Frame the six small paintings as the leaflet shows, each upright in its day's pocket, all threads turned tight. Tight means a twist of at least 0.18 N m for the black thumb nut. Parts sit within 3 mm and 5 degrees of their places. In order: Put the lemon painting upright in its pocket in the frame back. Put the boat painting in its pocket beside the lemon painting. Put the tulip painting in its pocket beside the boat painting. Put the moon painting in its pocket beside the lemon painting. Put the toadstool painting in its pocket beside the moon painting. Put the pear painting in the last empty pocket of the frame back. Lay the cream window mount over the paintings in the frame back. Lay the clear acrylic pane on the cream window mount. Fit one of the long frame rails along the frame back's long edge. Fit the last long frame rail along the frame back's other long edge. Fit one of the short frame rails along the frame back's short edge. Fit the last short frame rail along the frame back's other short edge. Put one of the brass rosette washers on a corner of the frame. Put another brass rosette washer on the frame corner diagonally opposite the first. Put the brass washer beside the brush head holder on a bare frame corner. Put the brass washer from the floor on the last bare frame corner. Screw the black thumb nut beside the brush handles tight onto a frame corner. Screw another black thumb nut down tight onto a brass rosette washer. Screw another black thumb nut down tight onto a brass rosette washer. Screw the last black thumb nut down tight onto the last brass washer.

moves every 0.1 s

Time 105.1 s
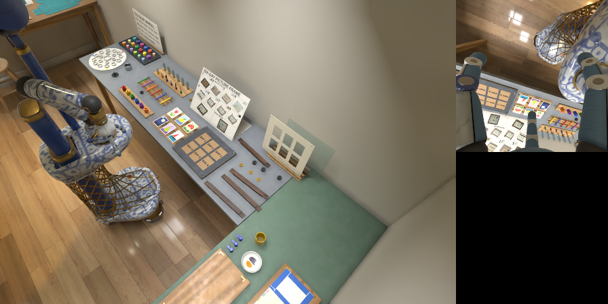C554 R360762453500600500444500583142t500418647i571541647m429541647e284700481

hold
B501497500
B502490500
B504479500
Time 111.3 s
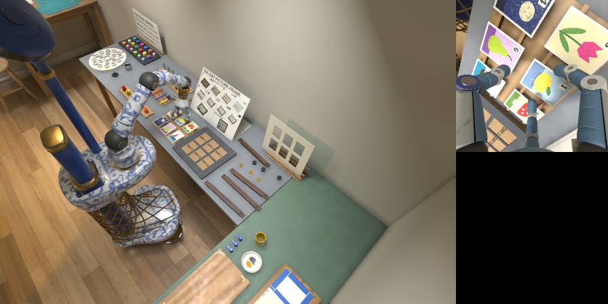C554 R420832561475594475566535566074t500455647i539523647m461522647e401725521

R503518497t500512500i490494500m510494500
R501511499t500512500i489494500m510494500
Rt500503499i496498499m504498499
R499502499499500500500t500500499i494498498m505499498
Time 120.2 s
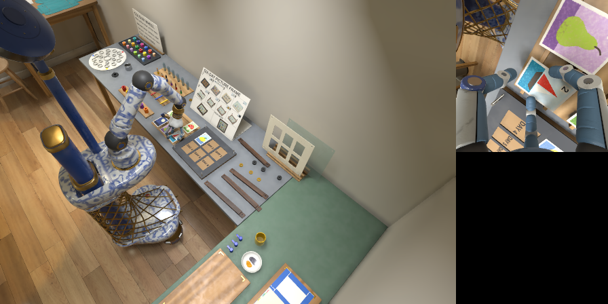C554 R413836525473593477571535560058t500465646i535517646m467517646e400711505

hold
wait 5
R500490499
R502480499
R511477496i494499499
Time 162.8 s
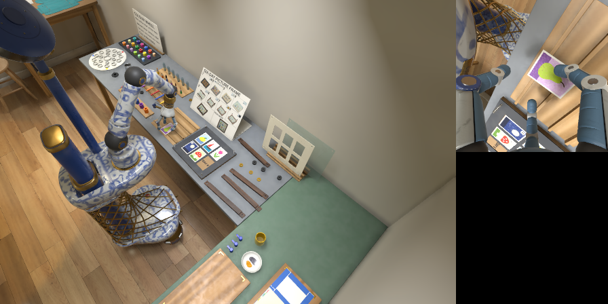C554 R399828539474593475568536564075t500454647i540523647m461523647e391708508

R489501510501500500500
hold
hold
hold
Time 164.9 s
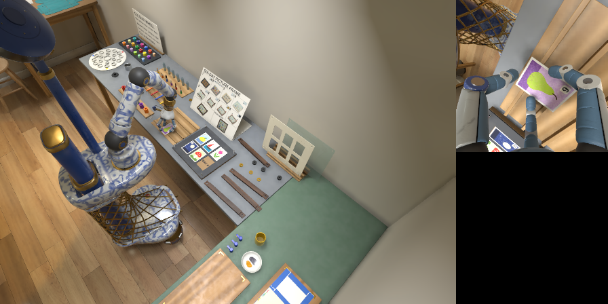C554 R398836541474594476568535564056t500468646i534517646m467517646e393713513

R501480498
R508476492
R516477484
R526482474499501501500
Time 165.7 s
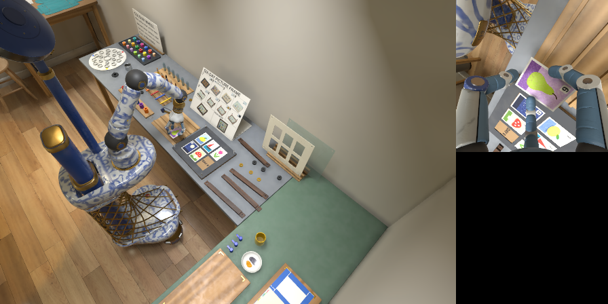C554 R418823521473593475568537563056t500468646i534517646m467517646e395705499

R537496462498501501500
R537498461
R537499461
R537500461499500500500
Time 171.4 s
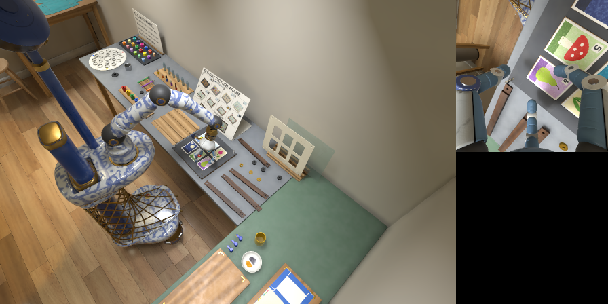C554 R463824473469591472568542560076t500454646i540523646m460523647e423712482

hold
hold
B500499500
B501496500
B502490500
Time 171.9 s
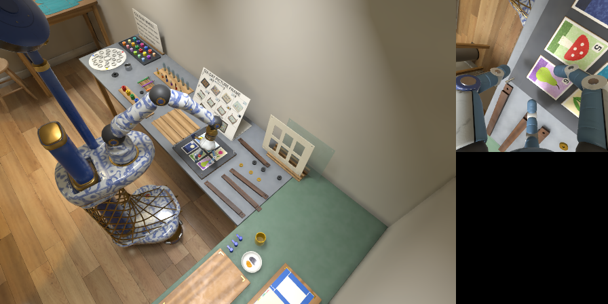C554 R463824473469591472568541560076t500454646i540523646m460523647e423712482

B504481500
B506471500
B508463500
B510456500
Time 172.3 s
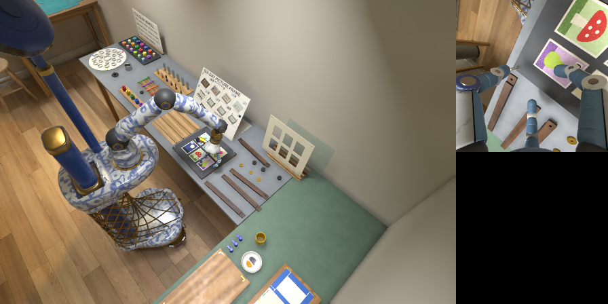C554 R471824465469591472568541560076t500454646i540523646m460523647e431712474

B512450500
B513444500
B513439500
R500500499 B514436500
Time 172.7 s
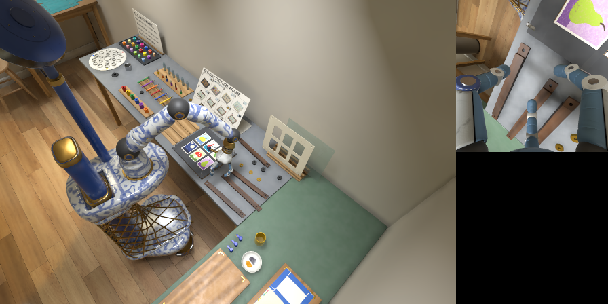C554 R488824449469591472568542560076t500454646i540523646m460523647e448712458

B515433500
B515432500
B515432500
B515434500
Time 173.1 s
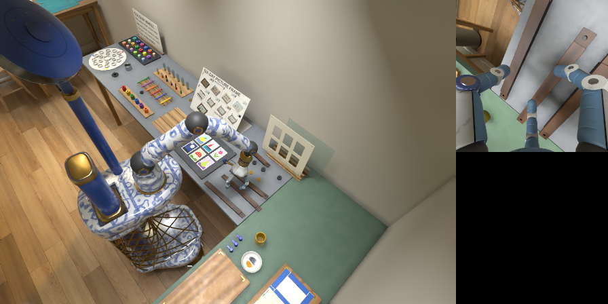C554 R509824428469591472568542560076t500454646i540523646m460523647e469712438

B515436500
B514439500
B512444500
B511451500
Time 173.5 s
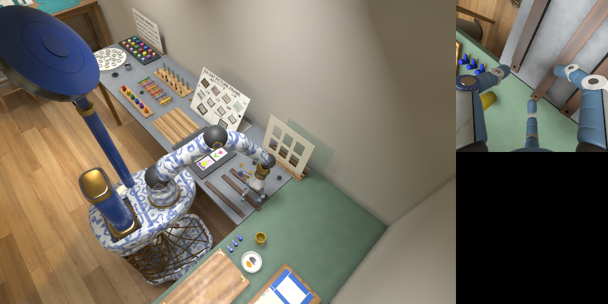C554 R528824410469591472568542560076t500454646i540523646m460523647e488712419

B509457500
B508465500
B506472500
B504481500
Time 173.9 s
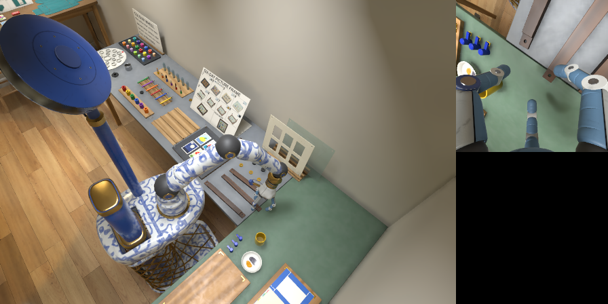C554 R539824399469591472568541560076t500454646i540523646m460523647e499712408

B502490500
hold
hold
hold
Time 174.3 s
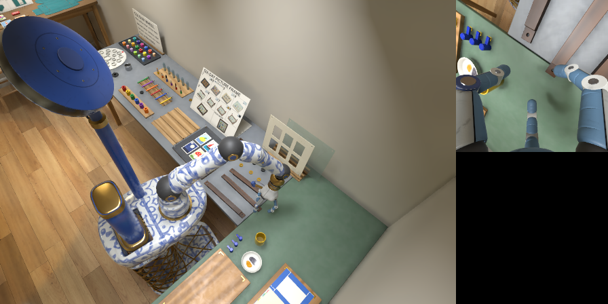C554 R541824398469591472568542560076t500454646i540523646m460523647e501712407

hold
R503493508502500498500t500503500i497498500m503498500
R507486517503500496500t500509500i492496500m508495500
R512478526505500494500t500512500i490494500m510494500
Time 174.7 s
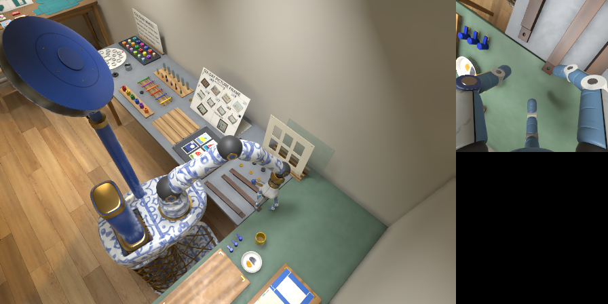C554 R543821401472592474570538561070t500457647i537522646m462522647e500711407

R515473532507500493500t500512500i490494500m511494500
R517469537508500492500t500512500i490494500m511494500
R518468539508499491500t500502500i498499500m503498499
R518468540508499491500t500505499i494497499m506496498
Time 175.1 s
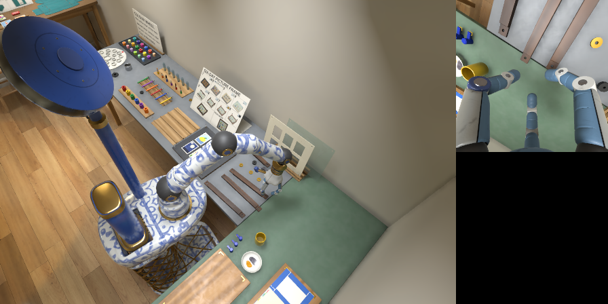C554 R550809416483597484573524564044t500471647i527515646m474515647e495705408

R518468540508500491500t500502500i498499500m503498500
R518467540509500491500m503499500
R518468539509500491500t500504499i496497499m504498499
R518468540508500491500t500501500i500500501m501500500
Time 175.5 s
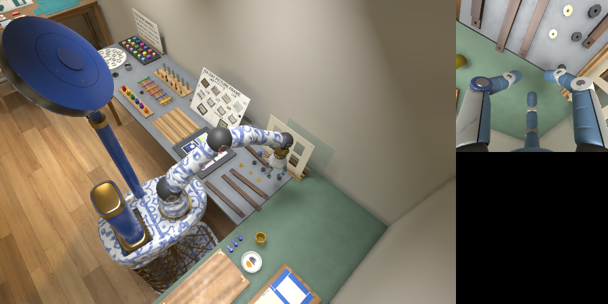C554 R557796433495600496574506566038t500473646i524514646m477513646e490702410

R518469540508500491500t500503499i496498499m504497499
R518469540508500491500t500499501i500500501m498501501
R518469540509500491500
R518469540509499491500
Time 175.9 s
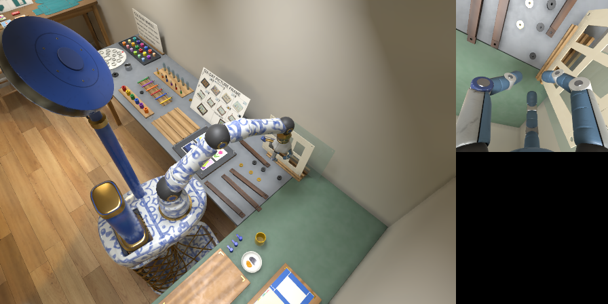C554 R565782450508599507574489566036t500474646i523513646m478513646e489701413

R518470541509499491500t500499500
R518471541508500490500
R519472541508500490500
R519472542509500491500
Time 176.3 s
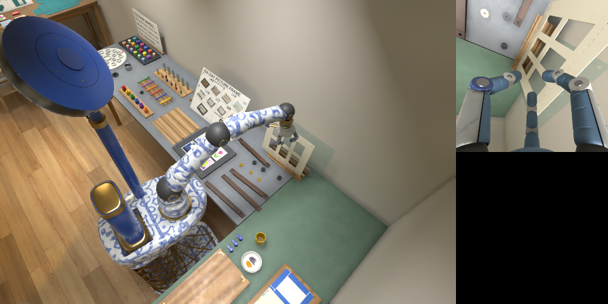C554 R573770468521596518571472564038t500473647i523513647m476514646e490704417

R519476541509500491500
R517483536507500492500
R514492530506499493500
R509504518504500495500
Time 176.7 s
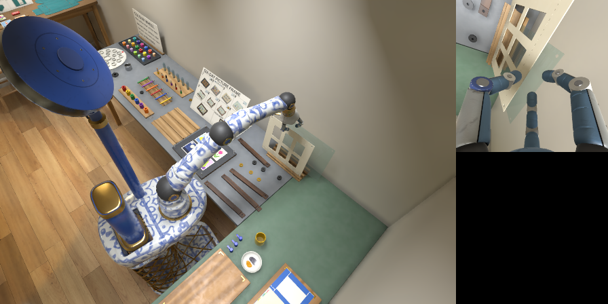C554 R580762484531591528567458561038t500473646i523513647m476514646e493710423

R504512508503500497500
R500510502
hold
R500501500
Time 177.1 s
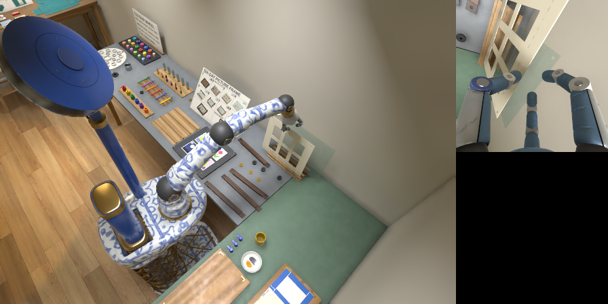C554 R582766486533589531566455560038t500473646i523513647m476514646e493710423

hold
R501501499
R503506497
R504513495499501499500t500503500i497498500m502499500
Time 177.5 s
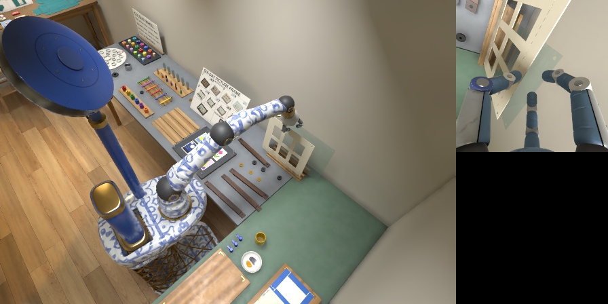C554 R582768485533589530566455560038t500473646i523513647m476514646e493710423

R504518495t500505500i495497500m504498500
R501518497
R500517497t500504500m504498500
R499515498t500505498i493496497m506496497
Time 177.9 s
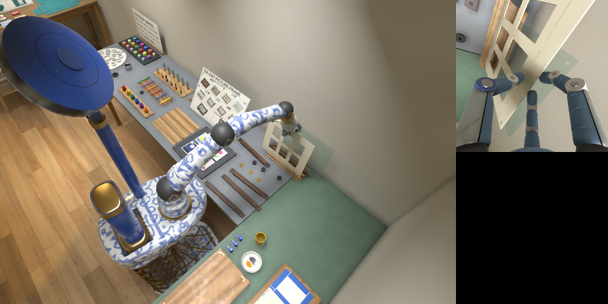C554 R583775484534589529566455560027t500478646i518511647m480511646e494710423

R499509499t500501500i499500500m501499500
Rm500500501
hold
Rt500501501i499499501m501500501
Rt500504500i496497500m505497500
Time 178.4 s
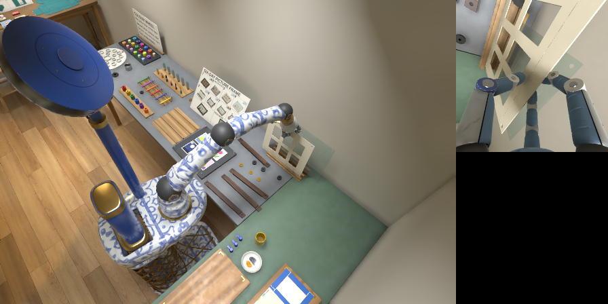C554 R583777484534589530566455560024t500480647i517510647m482511647e494710423

Rt500505500
Rt500505500i495497500m505497500
Rt500505500i495497500m505497500
Rt500505500m505497500
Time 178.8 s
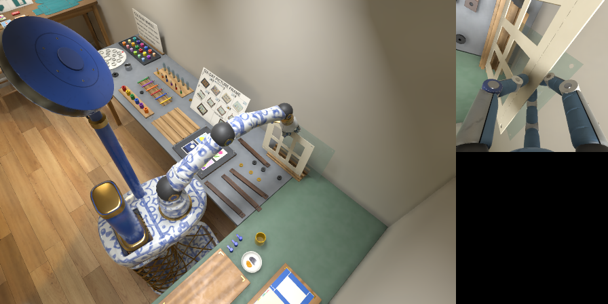C554 R583777484534589530566455560013t500485647i512507647m487508647e494710423

Rt500505500i495497500m505497500
Rt500500499i495497500m505497500
Rt500499499i494496499m506497499
Ri494496499m506496499
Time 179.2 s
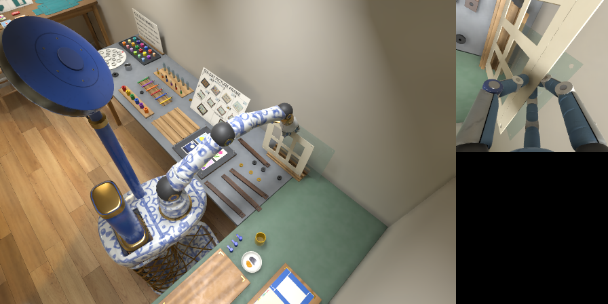C554 R583777484534589529566455560006t500486647i508505648m492505648e494710423

Rt500507497i493495495m507496495
Rt500509497i493495495m507496495
R499500499i493496495
R495500495498500502500t500507498
R490500491496500505500
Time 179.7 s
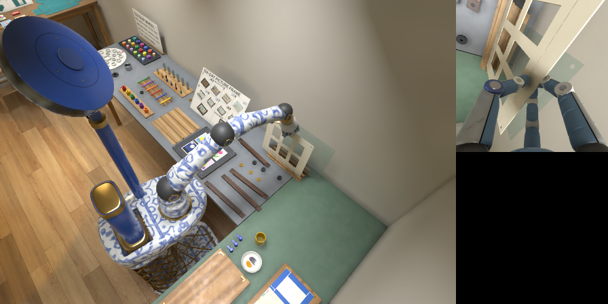C554 R582777483533590528567456561002t500488646i506504647m494505646e493710422

R487500488494500507500m506495496
R485500486493500507500
R484500486493500507500m506496496
R484501486493500508500t500506497i493496496
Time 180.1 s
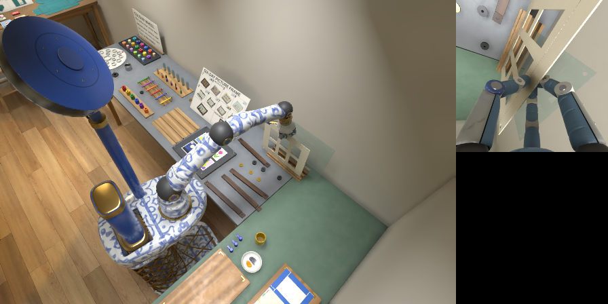C554 R576777477524595520570469564001t500489647i506504646m494504646e492709422

R486501488494500507500t500507497i492495495m508495496
R489500490495500506500t500508496i491495494m509495495
R493499494t500509496i490494494m510494494
Rt500510495i489494493m511494493
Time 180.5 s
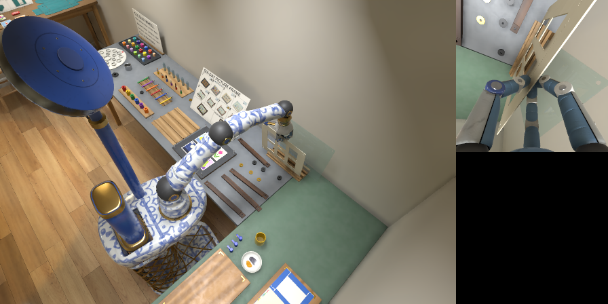C554 R571777473516598514572479566000t500489646i506503646m494503646e492708422

Ri488493492m512494492
Rt500511494i487493491m513493491
Rt500512494i486492491m514492491
Rt500513493i485492490m515492490
Ri484491489
R499500500t500514492i483491488m517491488
Rt500515492i482490488m518490488
Rt500515491i481489486m518490487
Rt500516491i480489486m519489486
Rt500517490i479488484m520489485
R498496499m521488484
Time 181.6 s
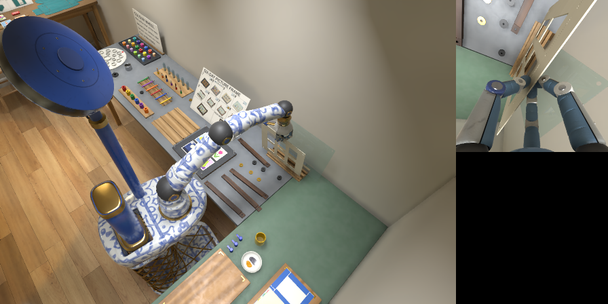C554 R571777473516598513572479566000t500490646i505503645m495503645e492708422

R496491497501500499500t500518489i478488483m522488483
R493486494502500497500t500519488i477487481m523487482
R490484490504500495500t500520488i476487481m524487481
R487482487505500494500t500520487i475486479m524486480
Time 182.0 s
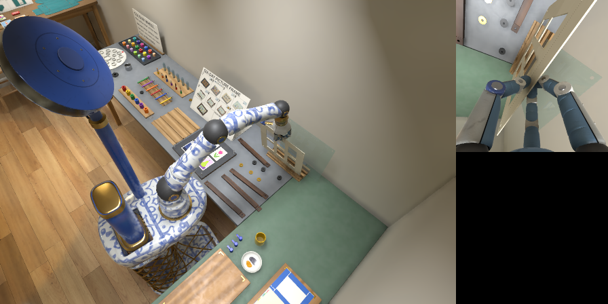C554 R567772470521596517571473565000t500490646i505503645m495503645e487702419

R484481485507500493500t500521487m525486479
R486486488505500495500t500522486i474485478m526486478
hold
R499499499501500500500
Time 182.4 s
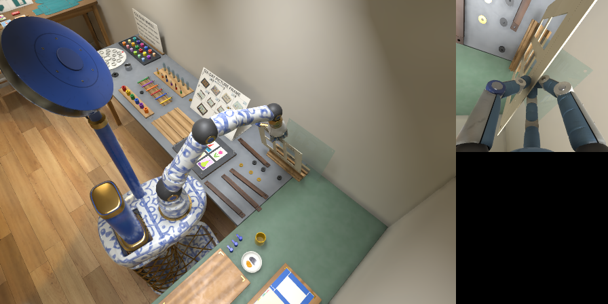C554 R563767466527594523569465563000t500490646i505503645m495503645e478693412

hold
hold
hold
hold
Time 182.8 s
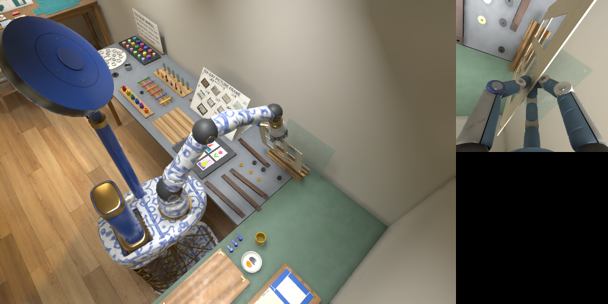C554 R563767466527594523569465563000t500490646i505503645m495503645e478693412

B498499500
B491495500
B481490500
B471484501
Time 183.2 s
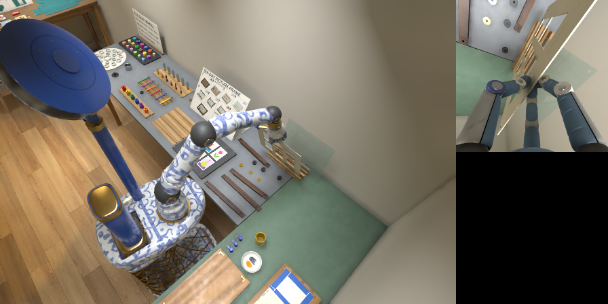C554 R561768461527594523569465563000t500490646i505503645m495503645e476693408

B463479501
B457476501
B453474500
B451474501
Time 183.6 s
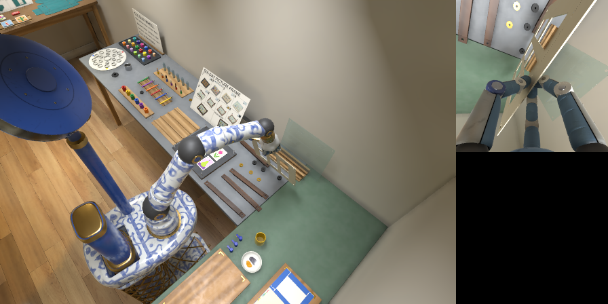C554 R551767443527594523569465563000t500490646i505503645m495503645e467693391

B453474501
B456476501
B462479500
B469483500
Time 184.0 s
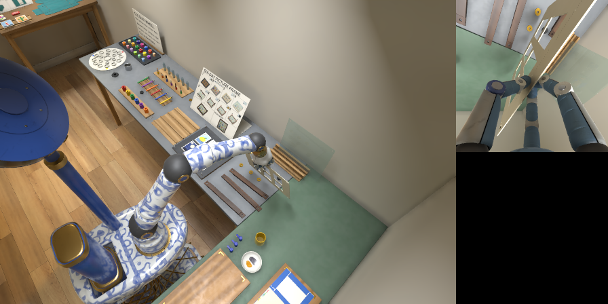C554 R541767425527593523569464563000t500490646i505503645m495503645e457693372

B478488501
B488494501
hold
hold
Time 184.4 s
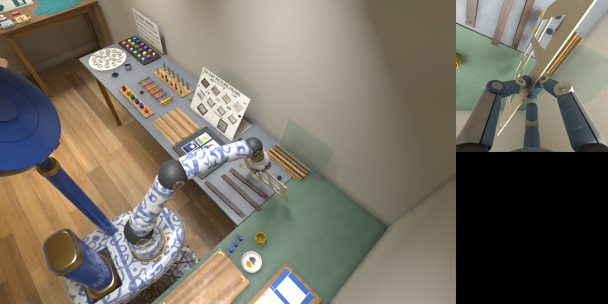C554 R539767421527594523569465563000t500490646i505503645m495503645e454693366

hold
hold
hold
hold
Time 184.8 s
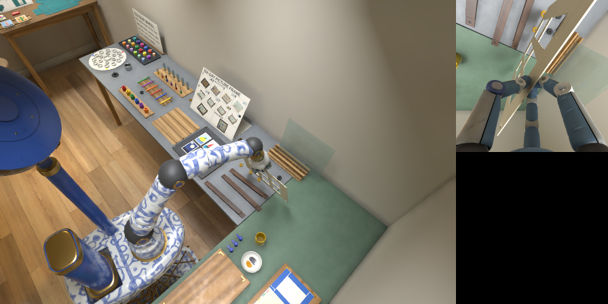C554 R539767421527594523569465563000t500490646i505503645m495503645e454693366

R493498504500493500500
R485496508499486501500
R476495513498478502500
R470494517498472502500
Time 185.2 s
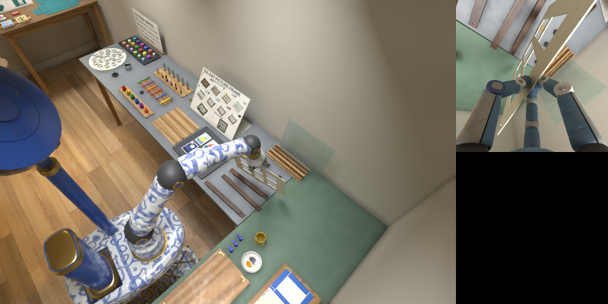C554 R531766426519594527553467578000t500490646i505503645m495503645e453692365

R466494519497468502500
R464494520497467502500
R464495521497467501500
R464495521497467501500
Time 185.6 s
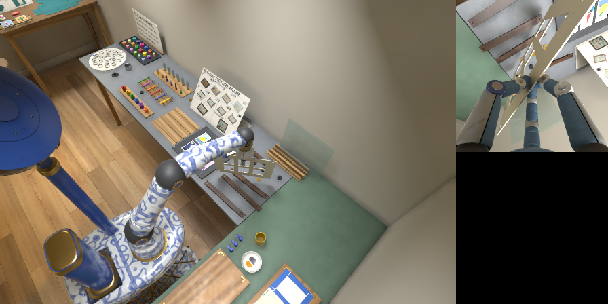C554 R516764434505596528511472595000t500490646i505503645m495503645e452692365

R464494521496467501500
R464495522496467500500
R464496522497467500500
R463495521497466499500
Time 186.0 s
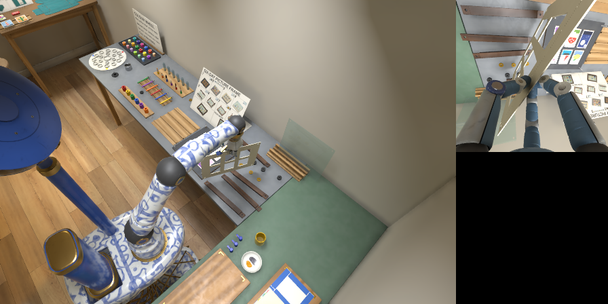C554 R501762443493597521465478591000t500490646i505503645m495503645e452693369

R464495521497466499500
R463496522497467498500
R463497521497467498500
R463496521497467498500
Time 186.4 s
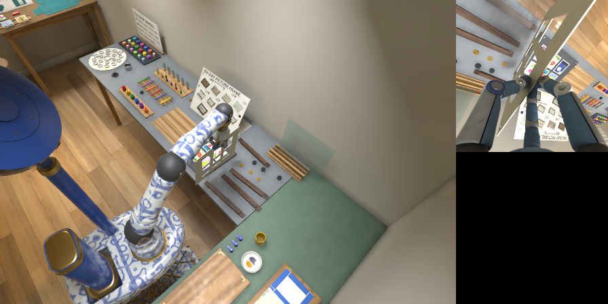C554 R485761451488599511425484565000t500490646i505503645m495503645e451694374

R463496521498467498500
R463497522499467497500
R463497521499467497500
R463497521499467496500
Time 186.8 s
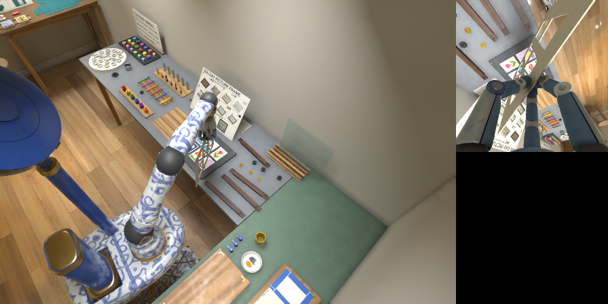C554 R469760460489599503403489523000t500490646i505503645m495503645e449696381

R463497521500467496500
R462497521501467496500
R462498521501467497500
R463498520501468497500
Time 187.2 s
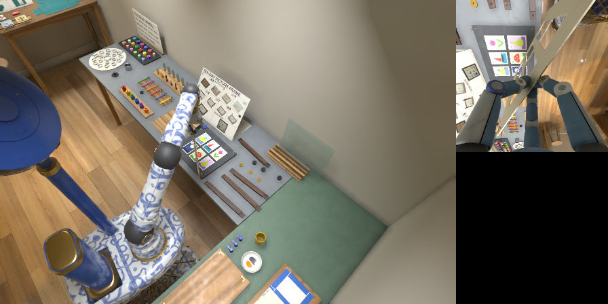C554 R456759468494600499402494481000t500490646i505503645m495503645e445699389

R463499520502468497500
R465499519502469496500
R471499516503474496500
R478501512504481495500
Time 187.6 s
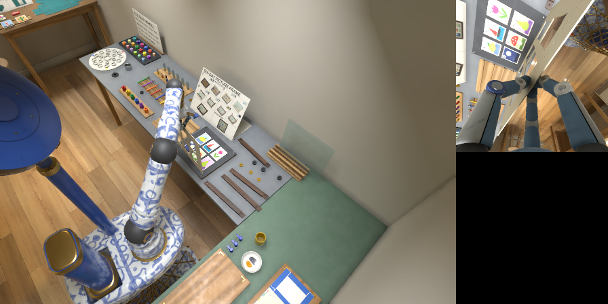C554 R440759477500600501421501438000t500490646i505502645m495503645e441701395

R488504505509490490500
R494508500514497484500
R498515497519501479500
R499523497521501476500
